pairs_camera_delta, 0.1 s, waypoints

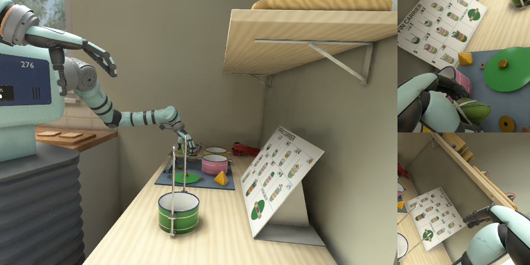R -221 -102 441, 34 87 35, 83 -45 32, 81, tips 13 -10 103, 20 89 104, 5 90 105. L -66 98 1090, -4 98 19, -87 -12 49, 44, tips 13 -11 104, 20 -68 105, 5 -67 105. Base. Camera 1259, 4 -98 -19

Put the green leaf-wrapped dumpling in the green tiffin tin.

R: position x=-1 y=+0 z=-1 rotation rx=+0.0 ry=+0.0 rz=-0.1 thumb thumb_x=+0 thumb_y=+0 thumb_z=+0 index index_x=+0 index_y=+0 index_z=+0 middle middle_x=+0 middle_y=+0 middle_z=+0 | L: position x=-33 y=-4 z=-95 rotation rx=+0.3 ry=+0.0 rz=+0.4 grip=-15 thumb thumb_x=+1 thumb_y=-10 thumb_z=-1 index index_x=-1 index_y=+6 index_z=-1 middle middle_x=+0 middle_y=+3 middle_z=-1 | base forward=+0 left=+1 turn_left=+0.0
